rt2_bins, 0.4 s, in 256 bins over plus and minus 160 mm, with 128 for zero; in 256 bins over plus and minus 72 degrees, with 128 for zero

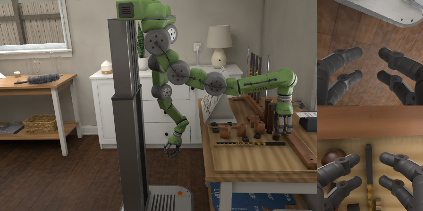R 644 -202 843, 2 1 -100, -2 -100 -1, 25, tips 18 -21 146, 18 21 147, -18 20 146, -18 -20 146. L 75 288 459, -36 -2 -93, -88 -33 34, 20, tips 18 18 146, 18 -18 146, -18 -18 146, -18 18 146. Base. Camera 215 -1469 1402, -11 94 -31, 99 10 -5

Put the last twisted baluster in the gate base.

0 126 126 124 128 129 128 204 128 128 128 128 128 128 128 128 128 128 128 128 128 128 128 128 128 128 214 128 128 128 128 128 128 128 128 128 128 128 128 128 128 128
